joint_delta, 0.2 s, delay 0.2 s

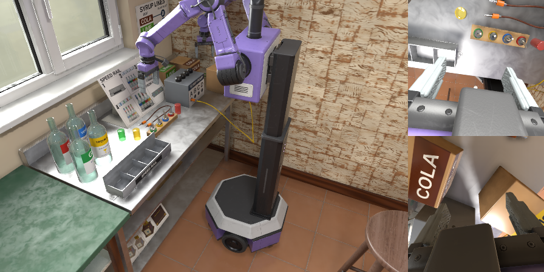R joints 152 25 -10 105 -10 -51 67, 469 -402 991, 0 0 -100, -84 -54 0, 94. L joints 162 -13 -9 113 35 -57 -7, 470 258 1074, 5 0 -100, -9 -100 0, 94. Torso joints 789. Base. Camera -299 1373 1737, 33 -74 -59, -92 -40 -1

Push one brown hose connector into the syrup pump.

R352453616336551443514500 B500500500
